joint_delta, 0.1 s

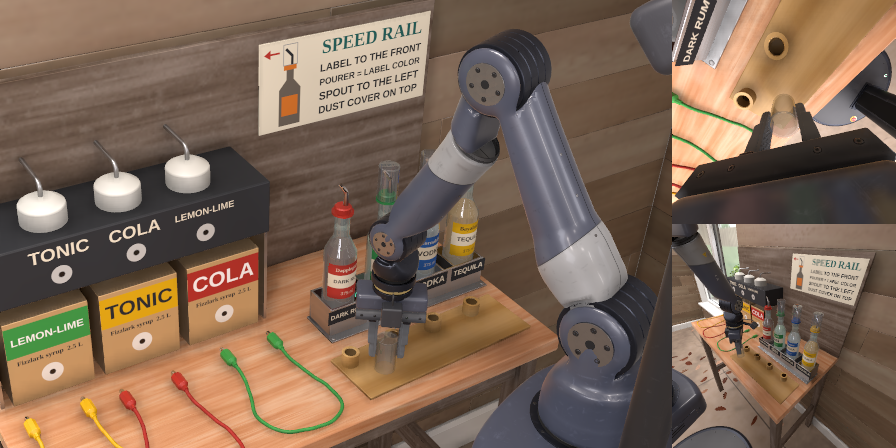R joints 0 40 111 0 29 54, 411 -2 64, 1 0 -100, -81 -59 -1, 35. Torso joints 520. Base. Camera -289 1112 1125, 50 -68 -53, -79 -61 5

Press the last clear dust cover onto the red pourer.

R501426494501580498490 B500500500
